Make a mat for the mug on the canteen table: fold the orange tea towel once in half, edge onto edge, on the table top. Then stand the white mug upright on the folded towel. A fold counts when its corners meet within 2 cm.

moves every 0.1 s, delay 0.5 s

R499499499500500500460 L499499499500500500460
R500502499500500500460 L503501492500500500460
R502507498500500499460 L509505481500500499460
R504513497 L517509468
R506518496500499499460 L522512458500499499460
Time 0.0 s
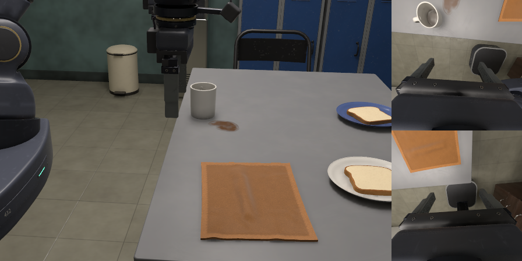C524 R491569428500600500492500400110e435486379 L477572547500600500492500400110e414482511

R507521496500499499460 L527514451500499499460
R507522496500499498472 L528516448500499499469
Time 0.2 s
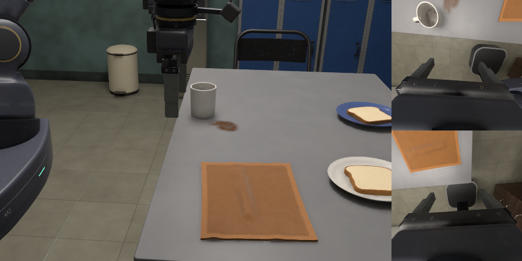C524 R492570428500600500492500400109e436486379 L478572546500600500492500400110e415482511

R507523497 L529517446500499498500
R507523497500499498500 L529516445
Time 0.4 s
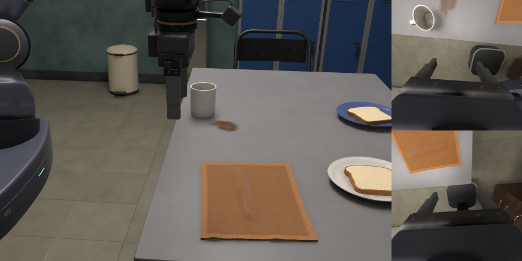C524 R493573428501600500492500400080e437487380 L481574539501600500492500400083e416482510

R507522496 L529515446
R506523496500499498500 L530516445500499498500
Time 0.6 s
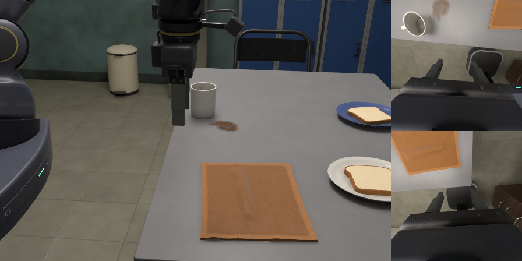C524 R494577427501600500493500400051e439488380 L487577529501600500493500400054e419483510

R506523497 L530517446
R506522497 L529516446
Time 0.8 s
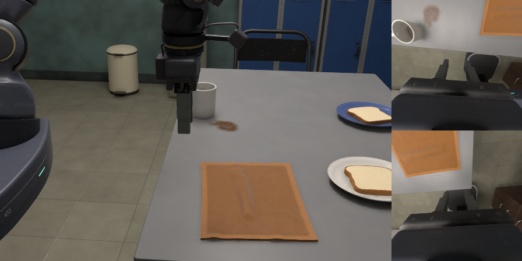C524 R496583427502600500493500400038e441490381 L494581518502600500494500400037e425484509

R507522497500499498500 L529516446499499499500
R507523497 L529516446499499498500
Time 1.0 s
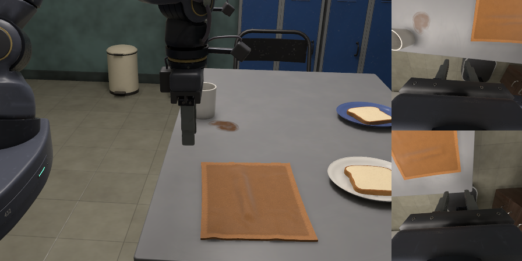C524 R498588426503600499494500400038e443491382 L501585506503600500494500400037e432486507

R505523497 L529516447
R505523497500499498500 L530516445500500498500
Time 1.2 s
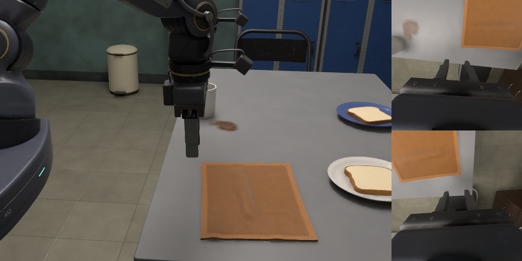C524 R499593426504600499495500400038e445493383 L508589495504600501495501400037e439489503

R506523497 L530517445
R505523497 L529518446500499498500
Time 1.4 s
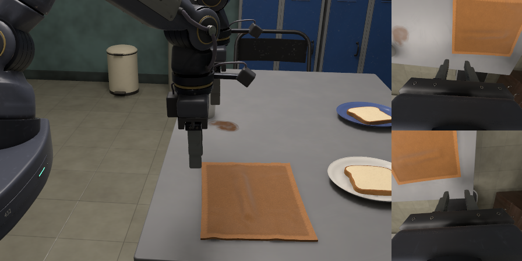C524 R501598425505600499495500400038e448495384 L515593483504600500496500400037e447492499

R505523498501499498500 L528520448
R504523498 L528522450500499498500
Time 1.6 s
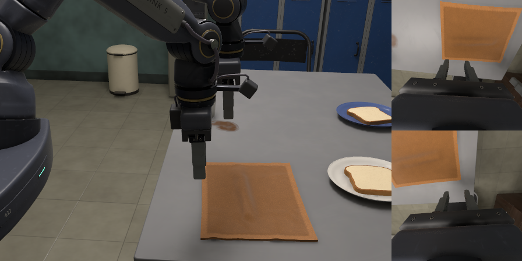C524 R503603425506600499496500400038e450498385 L521596472505600500496500400037e455496493

R503524498500499498500 L528526450
R504524498 L527531451
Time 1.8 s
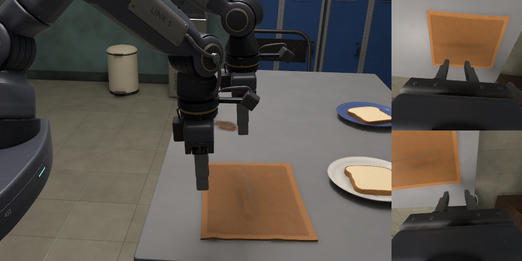C524 R504608424507600499497500400038e452500386 L528600460506600500496500400037e462502485

R503522499 L522534459499500498500
R501520499500499498500 L517536467499499498500
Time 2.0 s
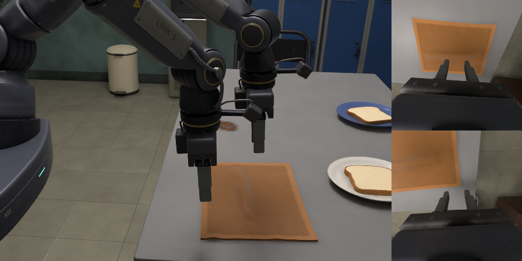C524 R505613424508600500497500400038e454503387 L535605449507600500497501400037e468508477

R500515499 L511531481500499498500
R500511500 L506526490
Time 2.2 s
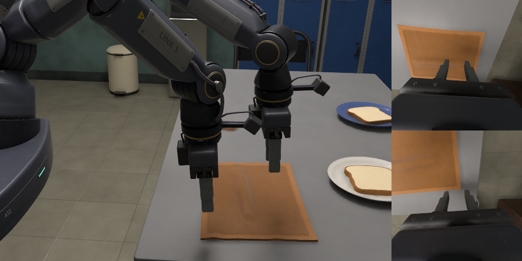C524 R506619423510600500498500400038e456506388 L541610438507600501498501400037e473517468

R500506500 L503516497
L500506500499500499500
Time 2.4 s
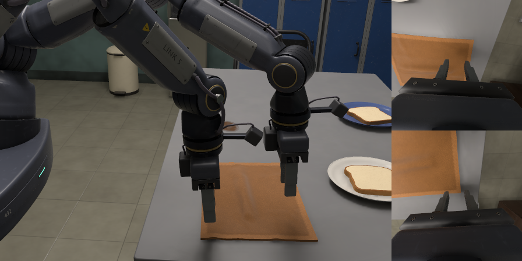C524 R507624423510600500498500400038e459509390 L546618428508600500498501400037e477528461

hold
L499498500
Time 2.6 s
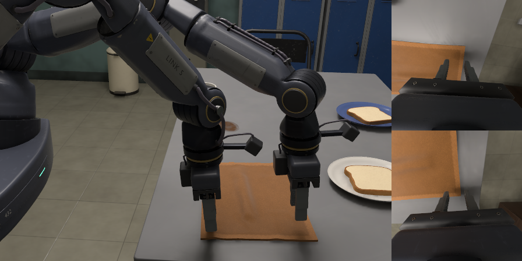C524 R507628423511599500499500400038e460511391 L549625423509600501499501400037e479537456

hold
hold
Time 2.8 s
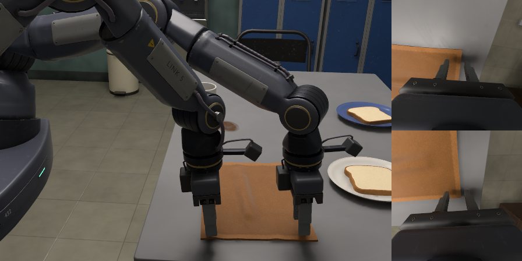C524 R508630423512599500499500400038e460512391 L550630422509600501499501400037e479541455

hold
hold
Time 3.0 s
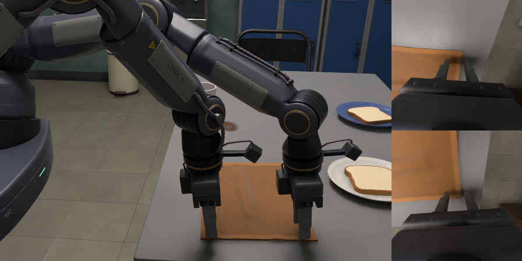C524 R508630423512599500499500400038e460512391 L550630422510600500499500400037e479541455

R498498501 L498498501
hold
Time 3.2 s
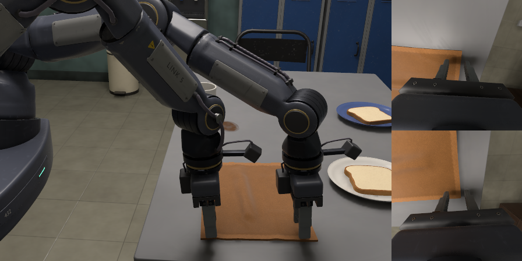C524 R508630423512599500499500400038e460512391 L550630422510600500499500400037e479541455

R499499500
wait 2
R499500500 L499500500
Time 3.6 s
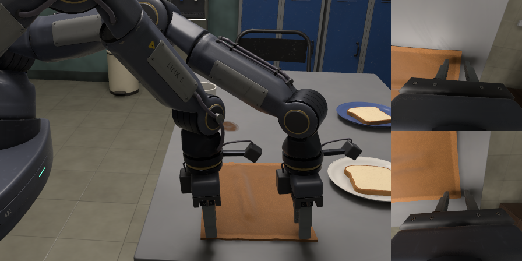C524 R508629423512599500499500400038e460512391 L550629422510600500499500400037e479540455

R500504500 L500504500
R501507501 L500507500
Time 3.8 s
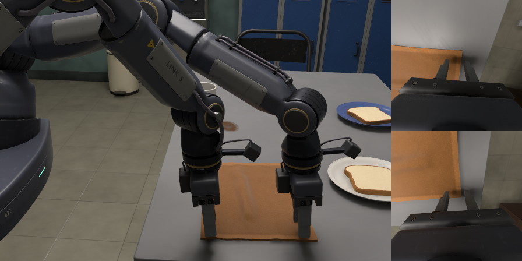C524 R507629423512599500499500400038e460511391 L550629423510600500499500400037e479540455

R501508501 L500508501
R500507500 L501506501
R500504499500500499500 L500505500
R500502500 L499503500
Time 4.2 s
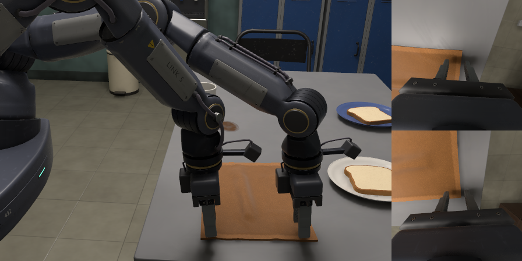C524 R507630423512599500499500400038e460512392 L550630423510600500499500400037e479541455

R499502500 L499502500
R499502500 L499503500
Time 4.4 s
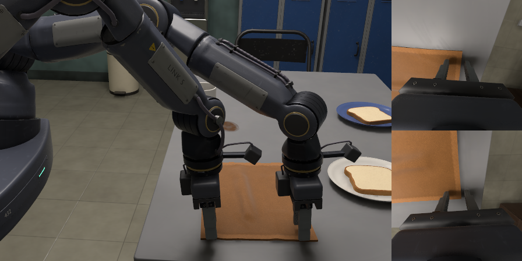C524 R508631423512599500499500400038e461514392 L550632422510600500499500400037e480543455

R499503500 L499503500
R499503500500500500462 L499503500500500500462
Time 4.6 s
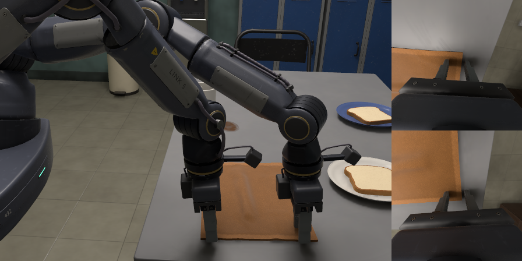C524 R508633423512599500499500400038e462514392 L551633423510600500499500400037e480544455

hold
hold
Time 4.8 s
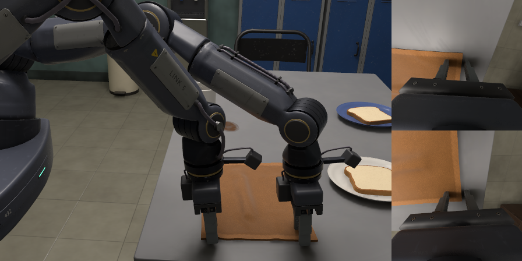C524 R508633423512599500499500400038e462514393 L551634423510600500499500400037e480544454

hold
R499502498
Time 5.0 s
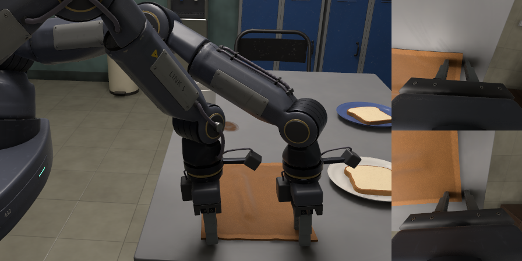C524 R508634423512599500499500400037e462515393 L551634423510599500499500400037e480545454

hold
R499502498
